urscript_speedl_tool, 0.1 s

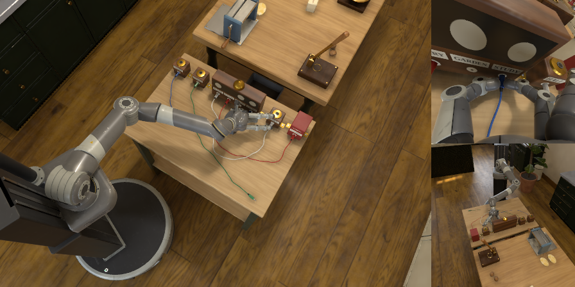R 172 1424 719, 56 58 59, 82 -29 -49, 5, tips 0 -18 158, 30 125 156, 0 11 161, -30 126 156. Camera 1466, 0 93 36, 100 0 0

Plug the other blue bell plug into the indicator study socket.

speedl(in_tool([0.004, 0.011, -0.037, -0.07, -0.03, 0.05]), a=5)
rq_move(233)
set_thumb([0.000, -0.023, -0.002])
set_index([0.000, -0.026, 0.013])
set_middle([0.000, 0.013, 0.002])
set_ring([0.000, 0.000, 0.000])
